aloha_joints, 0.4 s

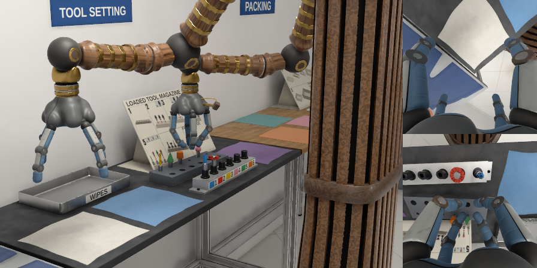R joints 50 29 -104 104 29 -96 15, 483 -36 147, -1 0 -100, 73 69 -1, 31, tips 0 -25 179, 26 0 179, 0 25 179, -25 0 179. L joints -23 43 99 108 -43 -97 5, 439 569 231, 0 0 -100, 0 -100 0, 195, tips 0 110 179, 110 0 179, 0 -110 179, -110 0 179. Torso joints 695. Base. Camera -584 1523 648, 53 -81 -24, -84 -55 0
[-0.408, 0.752, 1.723, 1.888, -0.747, -1.700, 0.082, 1.00, 0.000, 0.110, 0.179, 0.110, 0.000, 0.179, 0.000, -0.110, 0.179, -0.110, 0.000, 0.179, 0.876, 0.513, -1.808, 1.811, 0.504, -1.671, 0.259, 0.16, 0.000, -0.025, 0.179, 0.026, 0.000, 0.179, 0.000, 0.025, 0.179, -0.025, 0.000, 0.179, 0.695, 0.000, 0.000, 0.000]

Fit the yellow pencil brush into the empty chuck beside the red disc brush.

[-0.407, 0.752, 1.722, 1.887, -0.747, -1.701, 0.081, 1.00, 0.000, 0.110, 0.179, 0.110, 0.000, 0.179, 0.000, -0.110, 0.179, -0.110, 0.000, 0.179, 0.630, 0.545, -1.575, 1.647, 0.543, -1.630, 0.225, 0.16, 0.000, -0.025, 0.179, 0.026, 0.000, 0.179, 0.000, 0.026, 0.179, -0.025, 0.000, 0.179, 0.695, 0.000, 0.000, 0.000]
